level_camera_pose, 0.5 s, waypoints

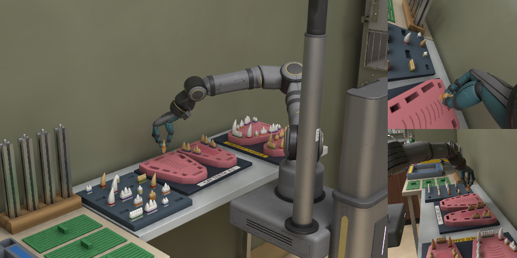R -99 694 1760, 1 100 0, -97 1 24, 8, tips 12 27 105, 19 46 107, 3 49 105. Base. Camera 1605, 0 34 94, 100 0 0
R475674690501600500403501524008t500500500i500500500m500500500 B500500500

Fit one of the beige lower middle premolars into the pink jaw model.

R507673711500600500406500465000t503510497i499492498m500498499
